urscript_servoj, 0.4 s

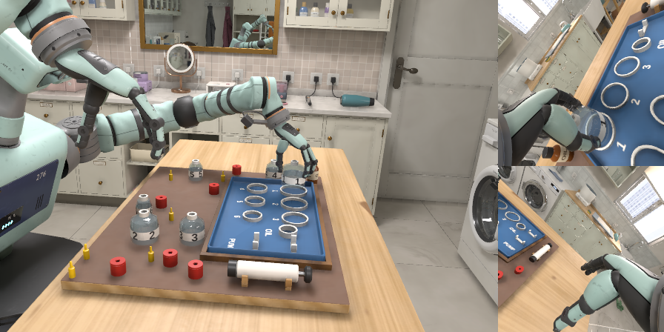R joints 156 86 -89 99 -116 114 -172, 513 -256 276, 0 0 -100, 100 0 0, 81, tips 13 -10 103, 18 89 104, 3 90 105. L joints 105 67 -58 79 107 -88 45, 698 242 86, 0 2 -100, -96 29 0, 51, tips 13 -8 104, 18 -71 105, 3 -73 105. Torso joints 95. Base. Camera 751 -708 425, -16 93 -33, 98 18 4
servoj([2.7302, 1.5076, -1.5506, 1.7243, -2.0190, 1.9983, -3.0105]) # right
rq_move(0) # right
set_thumb([0.013, -0.010, 0.103]) # right
set_index([0.018, 0.089, 0.104]) # right
set_middle([0.003, 0.090, 0.105]) # right
servoj([1.8273, 1.1770, -1.0053, 1.3798, 1.8747, -1.5351, 0.7885]) # left
rq_move(93) # left
set_thumb([0.013, -0.008, 0.104]) # left
set_index([0.018, -0.071, 0.105]) # left
set_middle([0.003, -0.073, 0.105]) # left
set_torso([0.095])
set_base([0.000, 0.000, 0.0000])

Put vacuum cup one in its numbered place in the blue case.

servoj([1.8054, 1.1782, -1.0055, 1.3932, 1.8553, -1.5123, 0.7880]) # left
rq_move(140) # left
set_thumb([0.013, -0.023, 0.103]) # left
set_index([0.017, -0.061, 0.104]) # left
set_middle([0.003, -0.067, 0.104]) # left
set_base([0.000, 0.000, 0.0001])
